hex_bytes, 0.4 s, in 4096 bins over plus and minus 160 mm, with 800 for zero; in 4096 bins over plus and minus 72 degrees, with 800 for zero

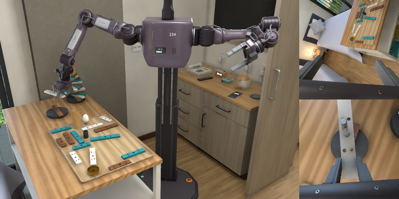R -610 781 1826, -37 90 22, 53 1 85, 29. L 395 414 1362, -86 50 -10, 39 77 51, 110. Base. Camera 951, 0 41 91, 100 0 0

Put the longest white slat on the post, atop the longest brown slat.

692800B03800800800FFF8057FB807800800800000800800800
